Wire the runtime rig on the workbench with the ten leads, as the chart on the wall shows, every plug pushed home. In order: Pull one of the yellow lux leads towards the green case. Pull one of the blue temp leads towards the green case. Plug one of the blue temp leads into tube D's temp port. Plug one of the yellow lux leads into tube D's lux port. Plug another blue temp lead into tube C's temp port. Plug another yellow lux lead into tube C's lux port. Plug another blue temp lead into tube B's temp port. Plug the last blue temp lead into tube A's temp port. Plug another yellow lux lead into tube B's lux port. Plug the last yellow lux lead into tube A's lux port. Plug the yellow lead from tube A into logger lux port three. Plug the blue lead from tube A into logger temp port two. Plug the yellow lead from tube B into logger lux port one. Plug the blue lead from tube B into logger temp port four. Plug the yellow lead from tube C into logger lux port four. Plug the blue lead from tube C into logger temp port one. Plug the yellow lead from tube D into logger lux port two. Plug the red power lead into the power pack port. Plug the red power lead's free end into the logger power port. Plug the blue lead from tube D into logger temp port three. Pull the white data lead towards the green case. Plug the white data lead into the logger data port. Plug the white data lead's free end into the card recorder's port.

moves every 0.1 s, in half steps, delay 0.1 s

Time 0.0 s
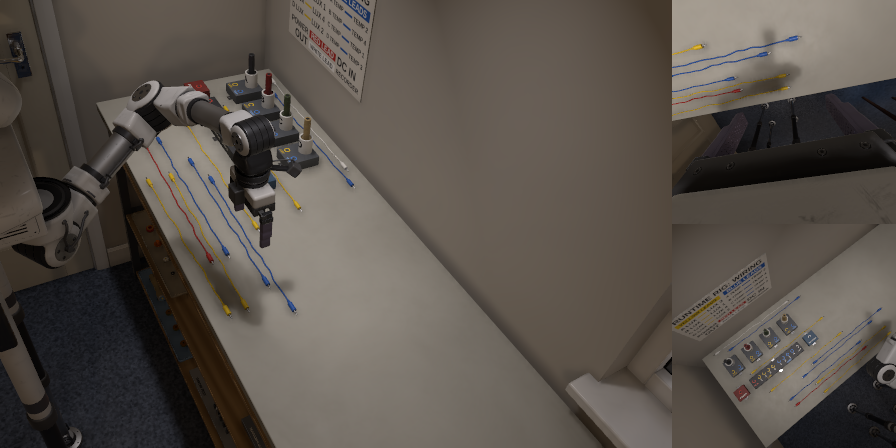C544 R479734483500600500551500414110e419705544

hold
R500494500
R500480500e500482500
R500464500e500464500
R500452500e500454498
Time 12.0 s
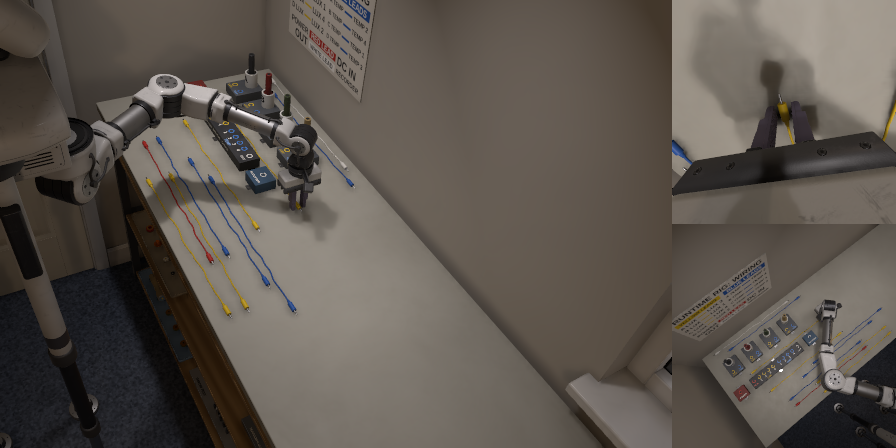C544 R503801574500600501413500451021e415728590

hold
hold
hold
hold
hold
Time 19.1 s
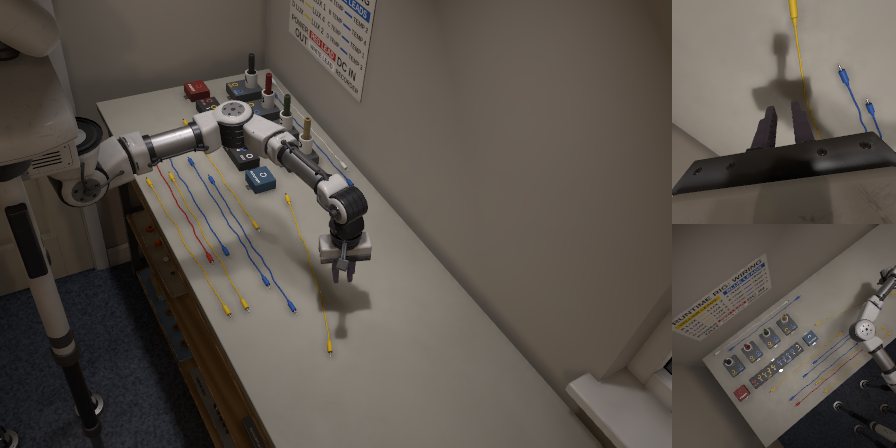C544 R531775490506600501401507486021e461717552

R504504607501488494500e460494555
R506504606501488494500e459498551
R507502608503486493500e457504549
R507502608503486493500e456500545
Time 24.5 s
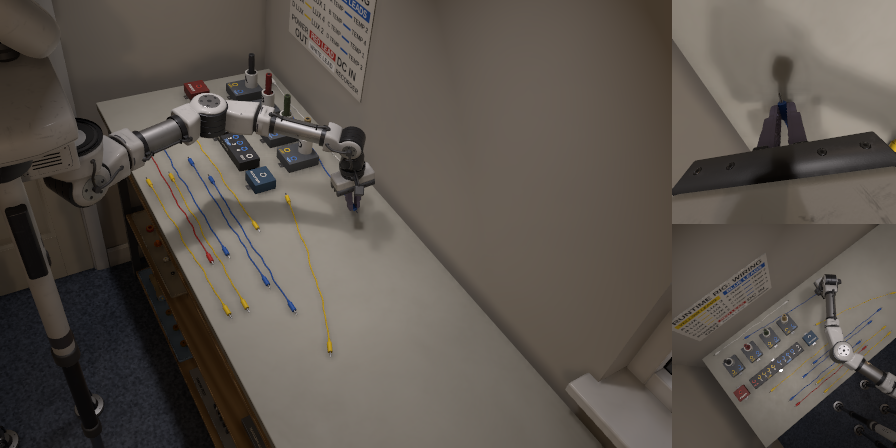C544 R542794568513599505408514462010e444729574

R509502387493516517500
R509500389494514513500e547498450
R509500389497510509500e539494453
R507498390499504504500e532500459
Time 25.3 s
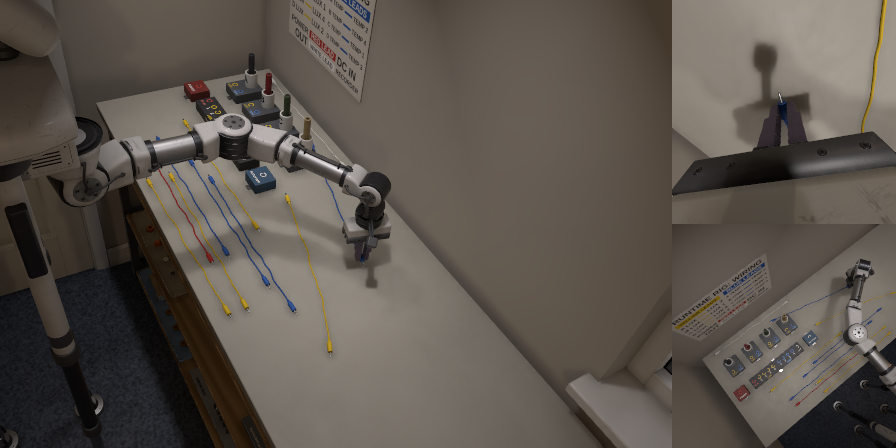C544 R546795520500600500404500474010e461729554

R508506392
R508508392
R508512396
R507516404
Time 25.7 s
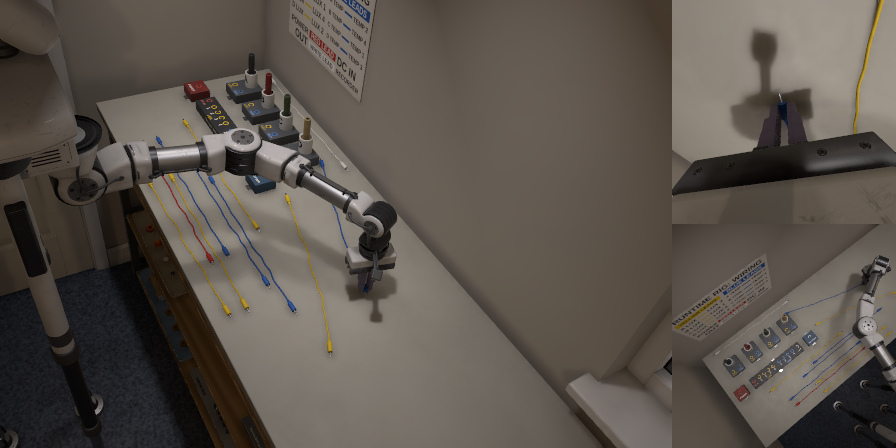C544 R547796496500600500404500474010e467730541

R506518422e518506445
R504518447
R502512471
R500506490
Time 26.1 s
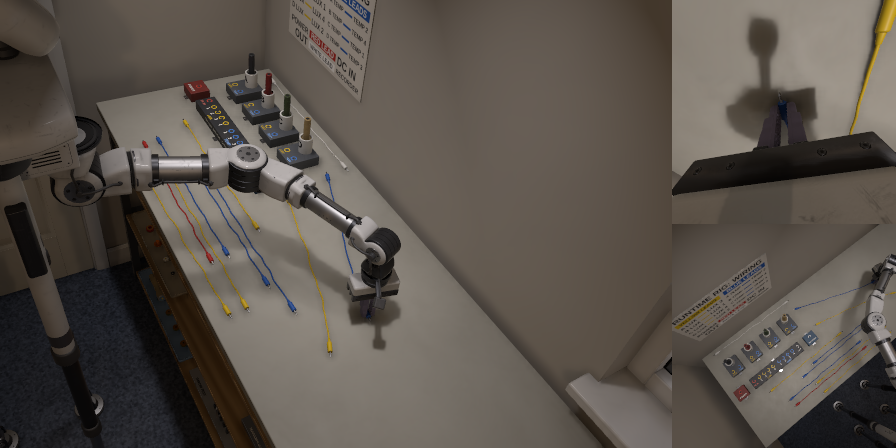C544 R548800481500600500404500474010e471732529

hold
hold
R500502500500500500511
hold
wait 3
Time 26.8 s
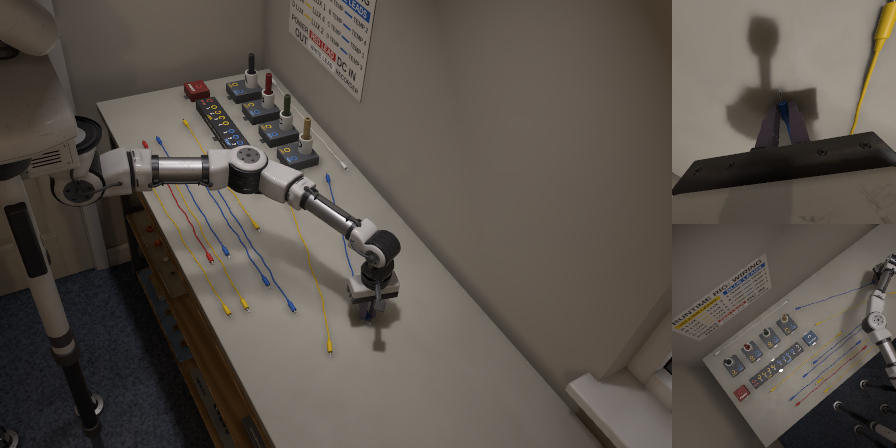C544 R548800480500600500404500474021e472732528

hold
hold
hold
R500478500
R500452500
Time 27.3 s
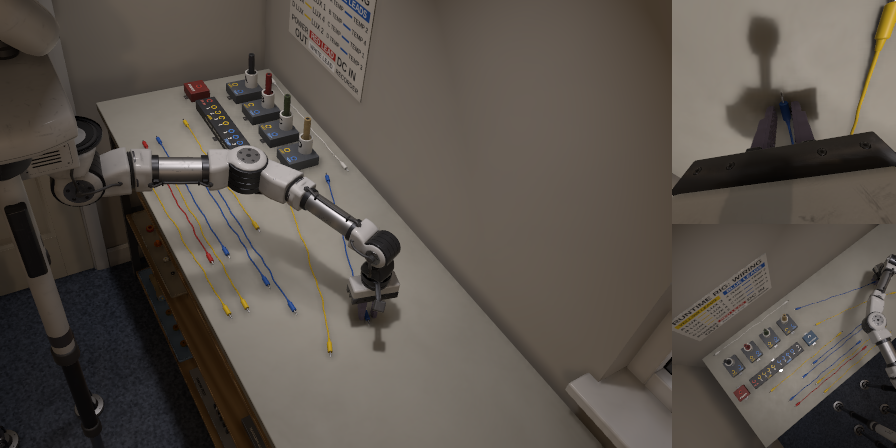C544 R548800480500600500404500474021e472732528

R500426500
R499410504
R494414529504502501500e495450517
R489432558509502503500e487450532
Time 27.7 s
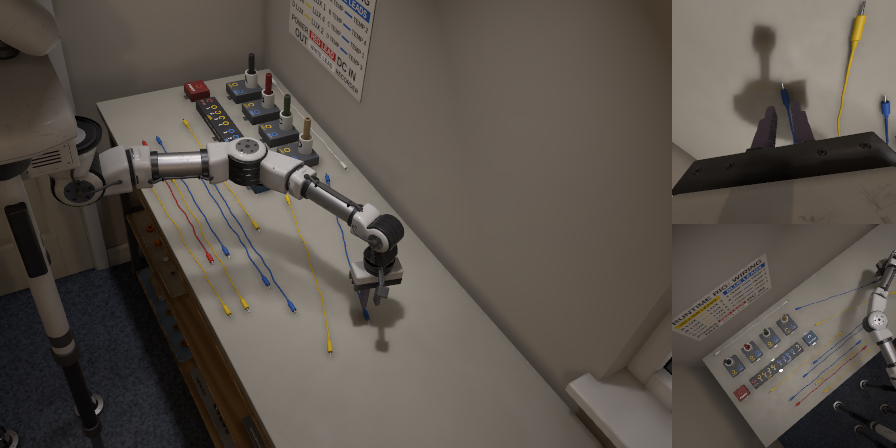C544 R548786481500600500404500474021e472726530

R483456586513502504500
R479476602517502505500
R480488608523502507500
R478494609526502508500e479478538
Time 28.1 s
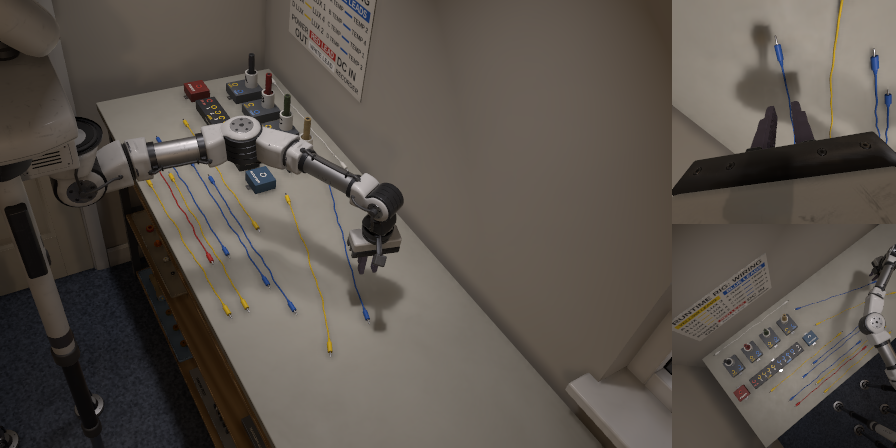C544 R545775498498600509403501475021e468718539

R478494609528502508500e481476533
R479496613528502508500e481482533
R479498611529504508500e481484531
R479500611531504507500e480484529
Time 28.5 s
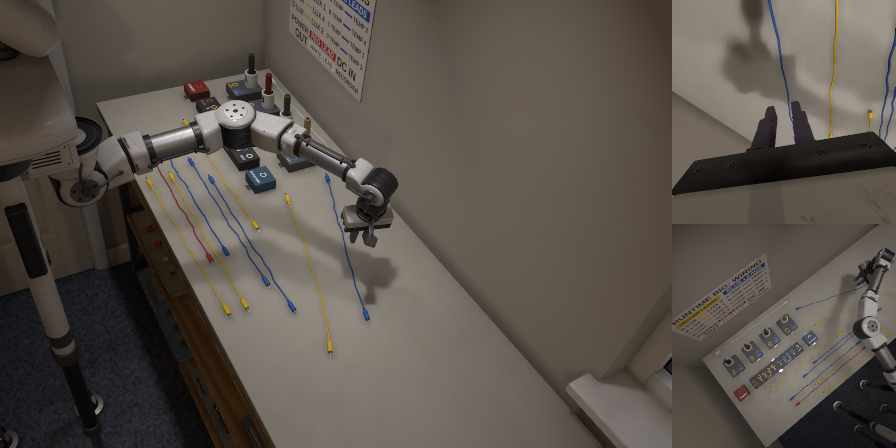C544 R540774522493595529403500477021e464714547

R479502611531502507500e482488527
R479504611531502507500e482494527
R478506609529504506500e480494529
R480506608529504506500e480494527
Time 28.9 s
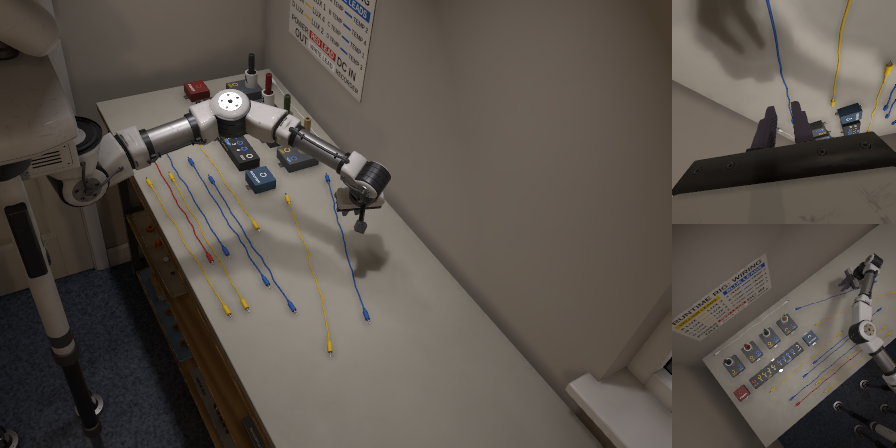C544 R536774546489586550402500479021e460711553

R480510608527502506500e482496525
R480514606525502504500e480500527
R480520606523502505500e480506527
R479526602521502503500e482512527
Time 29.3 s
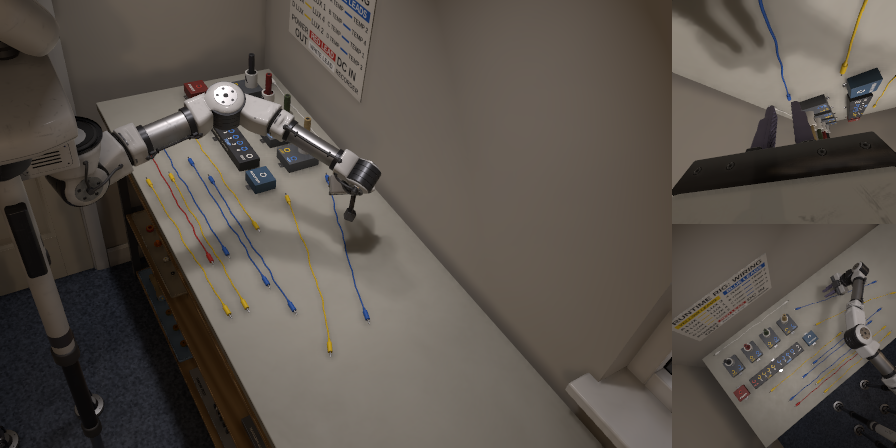C544 R531776570488573567402500482021e455710559

R480536596514502502500e482518527
R483546588510502502500e485524523
R489548562
R493544535
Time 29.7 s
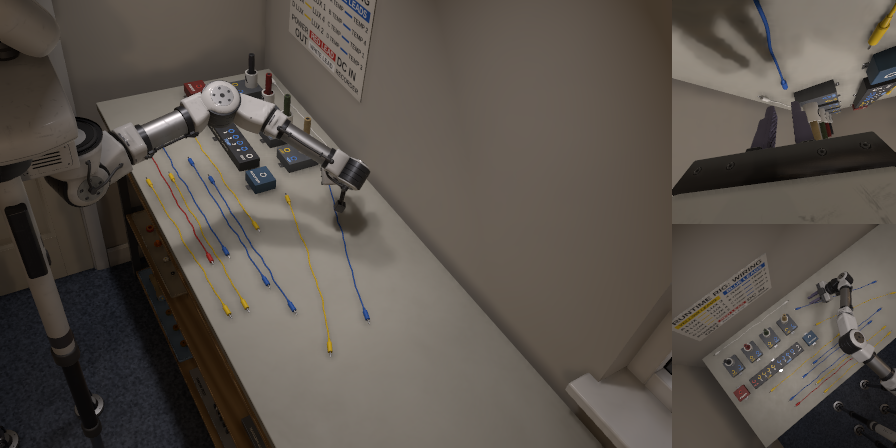C544 R527784591487565575401500483021e452714565

R496526517
hold
hold
hold
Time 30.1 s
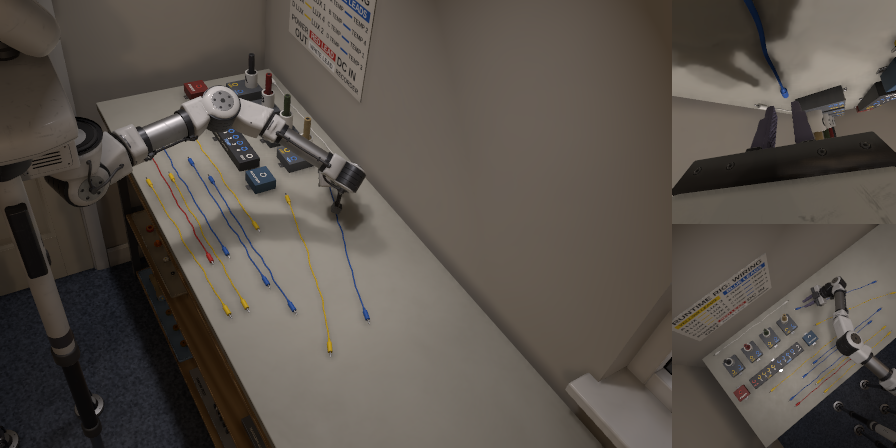C544 R526790596487564575401500483021e451718566

R495514523
R491530544
R489536546500498500500
R493532533
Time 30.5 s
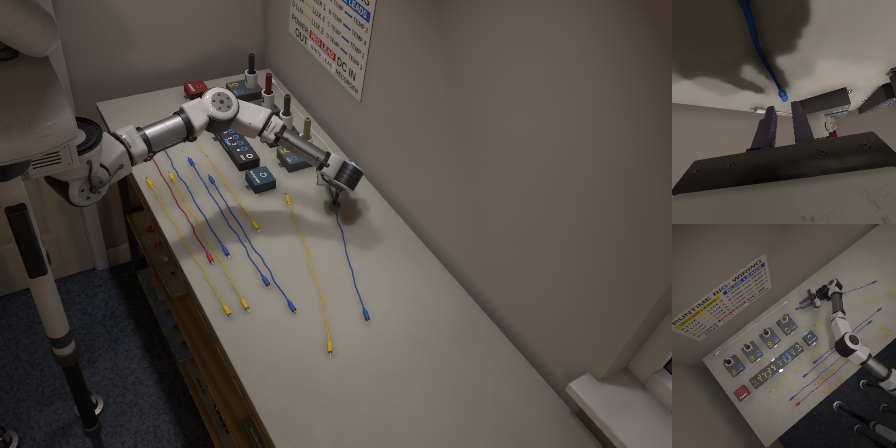C544 R525794602487564575401500483021e450720568

R495524519
R497518509
hold
R500502502
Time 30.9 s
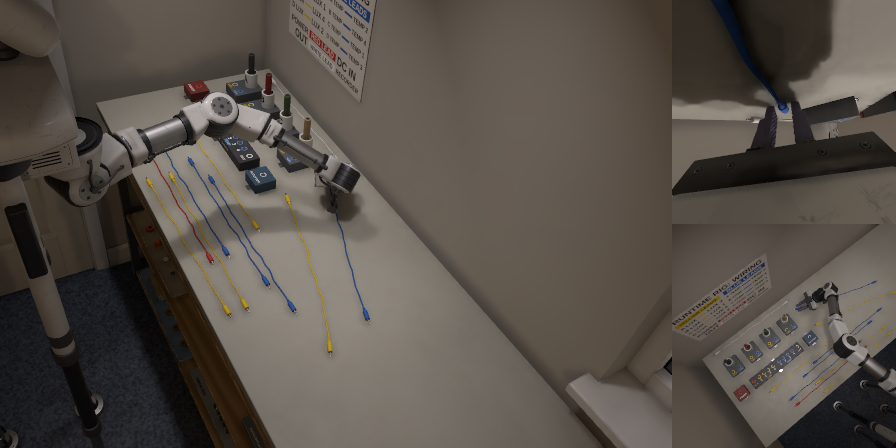C544 R524799606486564575402500482021e449724569

hold
hold
R500500500500500500479
hold
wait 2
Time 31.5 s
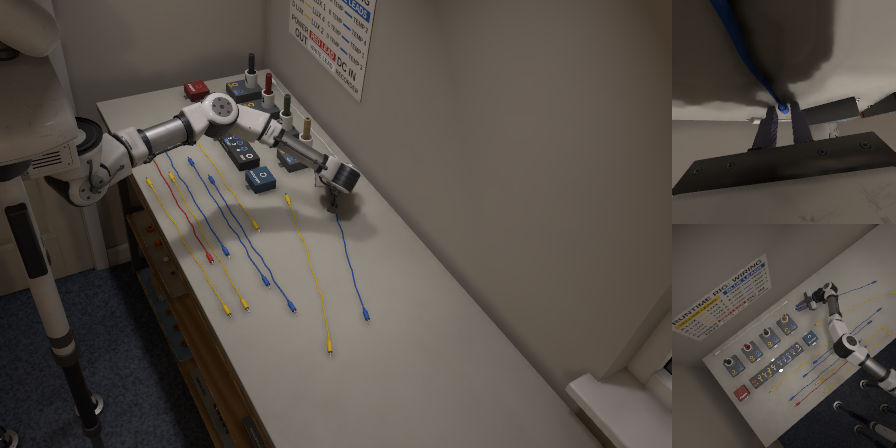C544 R524799606487564575402500483012e449724569

hold
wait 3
R500480500498498498500
R498460500496494499500e494474503
R494454503490484498500e500474498
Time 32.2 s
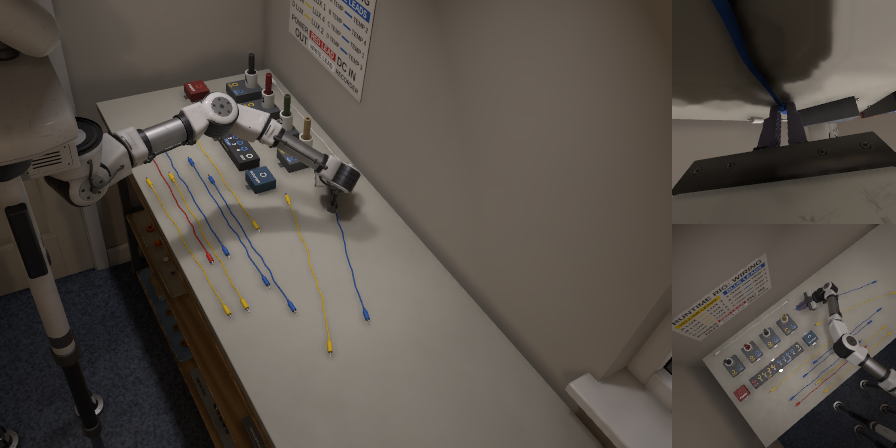C544 R524798606486565575402500482010e449723569

R494462503483476495500
R494468503479472493500
R492472501479470493500
R490474502479470493500
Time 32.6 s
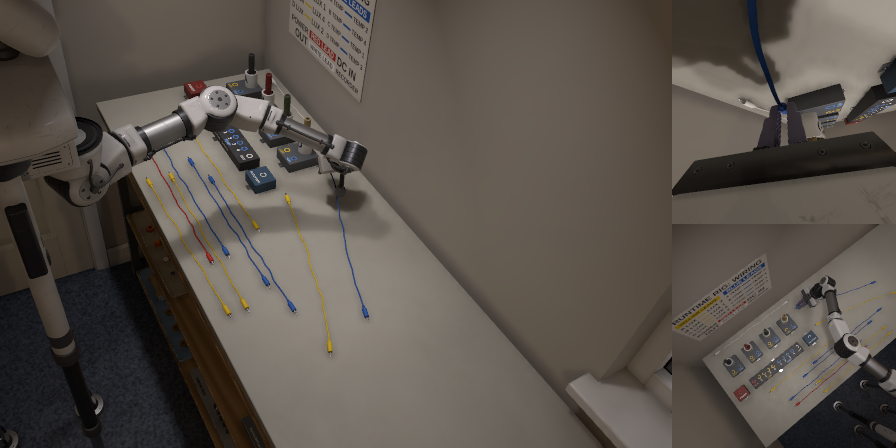C544 R523789607478573564406501467010e449720569

R490476503480472491500
R490478503482472489500
R488478504482470487500
R488478504482470487500
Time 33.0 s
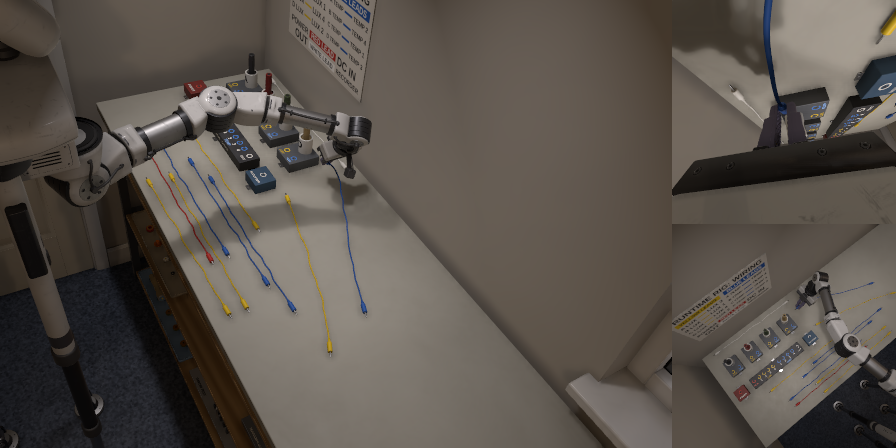C544 R521783607471584547415500447010e449720568

R488480504484472486500
R488482504484472486500
R486484504483470484500e480490517
R486484504485470482500e475488524
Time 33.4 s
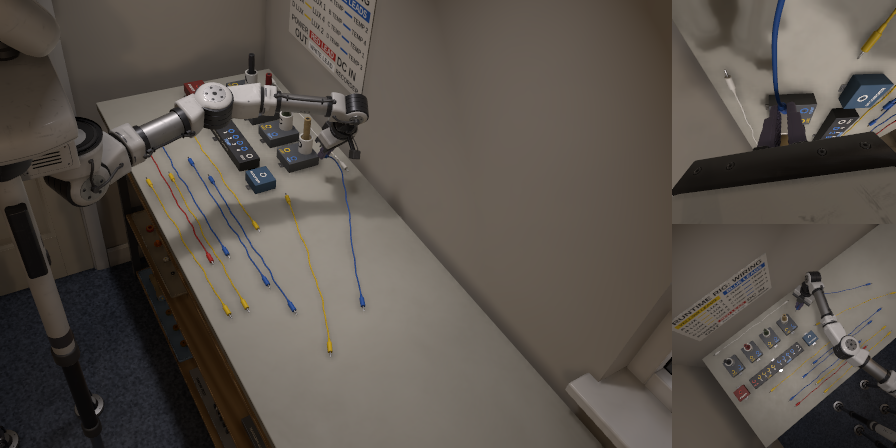C544 R519779608472592529429500429010e447719571

R486484504487472482500e468492529
R486486502487472482500e462492530
R486488502487472482500
R484488502489470481500
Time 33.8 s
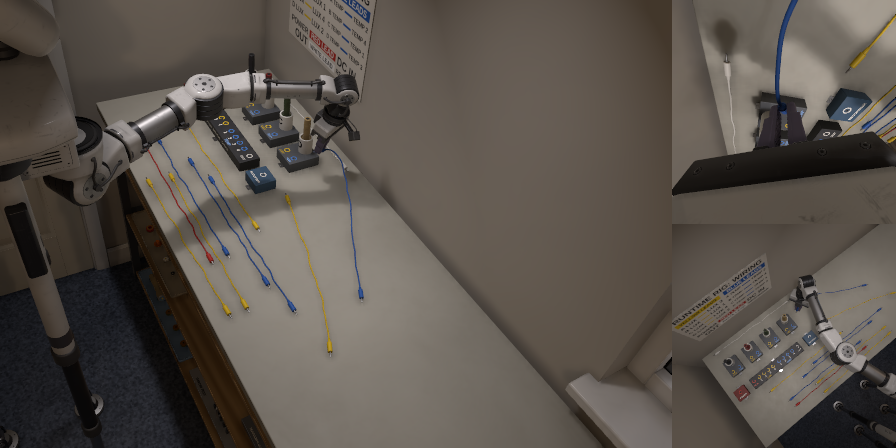C544 R516776609480597514446501416010e440717577

R484488504489470479500
R484490504491472479500
R484492504493472479500
R483492505493472479500
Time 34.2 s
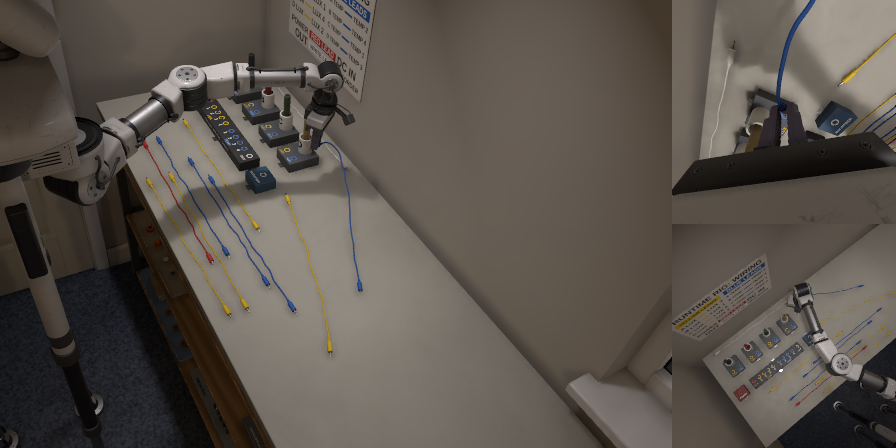C544 R512773609493600503467500406010e429716584

R483492505495472479500e432498529
R483494505497470478500e433496526
R483492505497470478500
R483494505497472478500
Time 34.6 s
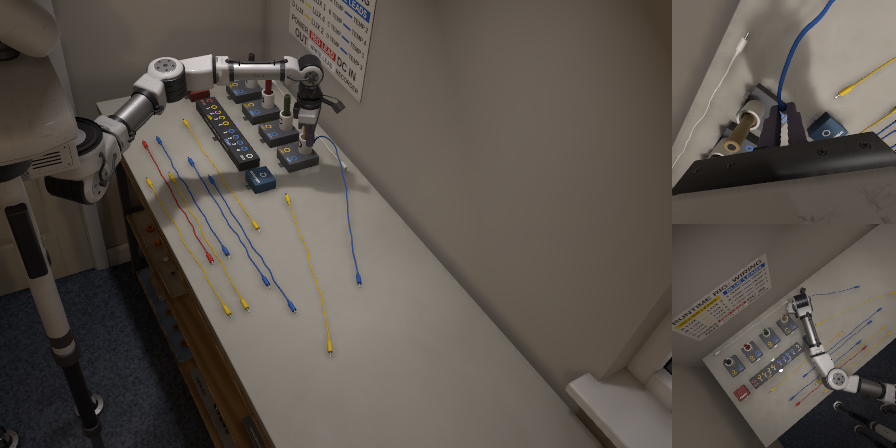C544 R509772610509600500488501401010e415716590

R481496505499472478500
R481496505501472478500
R481496505503472477500
R481498507503472477500e432500508
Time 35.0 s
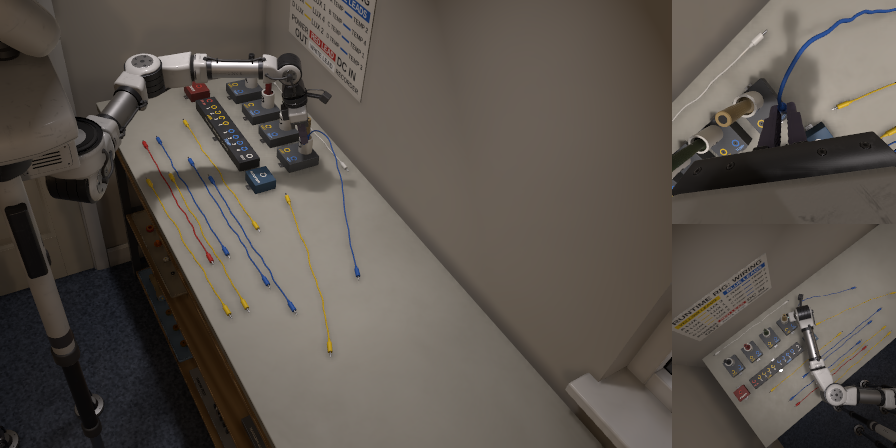C544 R505770611526597503510500401010e400718595

R479498507505470479500
R479498507507470479500
R479500509507472479500
R477502512507472481500
